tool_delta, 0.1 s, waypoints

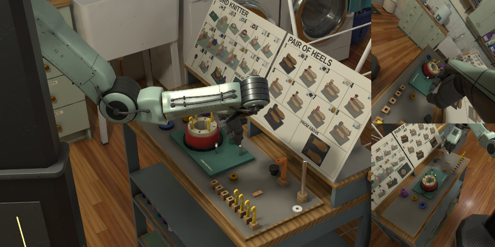R 91 999 1389, 14 98 12, -47 -4 88, 2, tips 19 41 148, 21 71 150, 8 52 90, -14 48 80. Base. Camera 1202, -3 56 83, 100 5 0

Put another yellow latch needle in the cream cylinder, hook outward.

R538450525503496498499t500500500i500499500m500500500r500500500 B500500500
